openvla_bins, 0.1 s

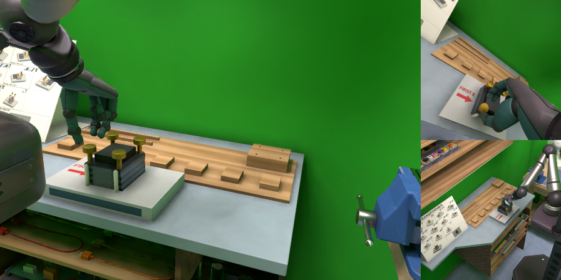R -231 -12 650, -6 94 34, 40 -29 87, 34, tips 14 22 124, 24 71 125, 6 71 125, -10 40 66, -21 39 59. Base. Camera 361, 6 -94 -34

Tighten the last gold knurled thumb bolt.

128 128 128 131 91 114 91 128 128 128 128 128 128 128 128 128 128 128 128 128 128 128 128 128 128
